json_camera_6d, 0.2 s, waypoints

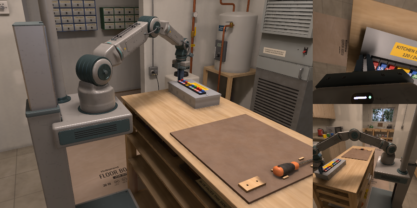R 155 -160 1567, 0 92 38, 69 28 -67, 10. Base. Camera 521, 0 -93 -38
{"arm": {"position": [0.155, -0.160, 1.567], "rotation": [0.726, -0.264, 0.635, 0.688, 0.277, -0.671], "gripper": 0.010}, "base": [0.000, 0.000, 0.000]}

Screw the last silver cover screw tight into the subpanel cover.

{"arm": {"position": [0.156, -0.157, 1.569], "rotation": [0.978, -0.082, 0.190, 0.207, 0.381, -0.901], "gripper": 0.000}, "base": [0.000, 0.000, 0.000]}
